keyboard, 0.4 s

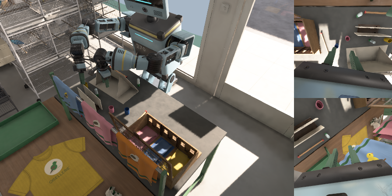R -414 908 1026, 8 86 -50, 47 -47 -74, 34. L -262 904 1011, 0 100 0, -54 0 84, 43. Base. Camera 1242, 0 72 70, 100 0 0

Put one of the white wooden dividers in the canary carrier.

B 0 -44 -1.3
